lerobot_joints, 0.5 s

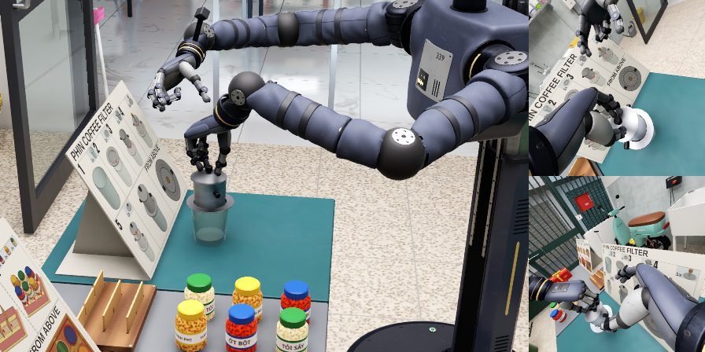R joints 73 46 -67 82 -68 38 -146, 657 -111 263, -10 87 -48, 99 11 0, 85, tips 15 -3 124, 24 96 125, 6 96 126, -10 40 66, -21 39 59. L joints 76 24 -66 76 79 -67 -10, 638 40 170, 1 0 -100, -55 84 -1, 24, tips 15 -28 124, 24 -66 125, 6 -68 125, -10 -41 62, -21 -40 56. Torso joints 665. Base. Camera 1066 1636 929, -29 -86 -43, -95 31 2
{"right_j1.pos": 72.8, "right_j2.pos": 46.0, "right_j3.pos": -66.9, "right_j4.pos": 82.4, "right_j5.pos": -68.3, "right_j6.pos": 38.4, "right_j7.pos": -145.9, "right_grip.pos": 88, "right_thumb_x.pos": 15.0, "right_thumb_y.pos": -3.2, "right_thumb_z.pos": 124.3, "right_index_x.pos": 23.6, "right_index_y.pos": 96.4, "right_index_z.pos": 125.0, "right_middle_x.pos": 6.3, "right_middle_y.pos": 96.5, "right_middle_z.pos": 125.6, "right_ring_x.pos": -9.9, "right_ring_y.pos": 40.1, "right_ring_z.pos": 65.8, "right_little_x.pos": -21.4, "right_little_y.pos": 39.2, "right_little_z.pos": 59.2, "left_j1.pos": 75.7, "left_j2.pos": 24.4, "left_j3.pos": -66.1, "left_j4.pos": 76.3, "left_j5.pos": 78.7, "left_j6.pos": -66.7, "left_j7.pos": -10.3, "left_grip.pos": 25, "left_thumb_x.pos": 14.7, "left_thumb_y.pos": -27.8, "left_thumb_z.pos": 124.3, "left_index_x.pos": 23.5, "left_index_y.pos": -65.6, "left_index_z.pos": 125.0, "left_middle_x.pos": 6.0, "left_middle_y.pos": -67.6, "left_middle_z.pos": 125.0, "left_ring_x.pos": -10.0, "left_ring_y.pos": -40.8, "left_ring_z.pos": 62.2, "left_little_x.pos": -21.4, "left_little_y.pos": -39.5, "left_little_z.pos": 56.4, "t1.pos": 665.1, "forward.pos": 0.0, "left.pos": 0.0, "turn_left.pos": 0.0}

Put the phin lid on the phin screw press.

{"right_j1.pos": 72.9, "right_j2.pos": 46.0, "right_j3.pos": -67.0, "right_j4.pos": 82.5, "right_j5.pos": -68.4, "right_j6.pos": 38.3, "right_j7.pos": -145.8, "right_grip.pos": 89, "right_thumb_x.pos": 15.0, "right_thumb_y.pos": -3.2, "right_thumb_z.pos": 124.3, "right_index_x.pos": 23.6, "right_index_y.pos": 96.4, "right_index_z.pos": 124.9, "right_middle_x.pos": 6.3, "right_middle_y.pos": 96.6, "right_middle_z.pos": 125.6, "right_ring_x.pos": -10.0, "right_ring_y.pos": 40.4, "right_ring_z.pos": 65.2, "right_little_x.pos": -20.7, "right_little_y.pos": 38.9, "right_little_z.pos": 58.6, "left_j1.pos": 80.6, "left_j2.pos": 28.8, "left_j3.pos": -64.0, "left_j4.pos": 81.6, "left_j5.pos": 83.1, "left_j6.pos": -72.6, "left_j7.pos": -7.7, "left_grip.pos": 27, "left_thumb_x.pos": 14.8, "left_thumb_y.pos": -27.6, "left_thumb_z.pos": 124.3, "left_index_x.pos": 23.5, "left_index_y.pos": -66.9, "left_index_z.pos": 124.9, "left_middle_x.pos": 6.7, "left_middle_y.pos": -66.9, "left_middle_z.pos": 125.0, "left_ring_x.pos": -10.0, "left_ring_y.pos": -41.1, "left_ring_z.pos": 65.6, "left_little_x.pos": -21.4, "left_little_y.pos": -39.5, "left_little_z.pos": 58.4, "t1.pos": 665.3, "forward.pos": -0.1, "left.pos": 0.0, "turn_left.pos": 0.0}
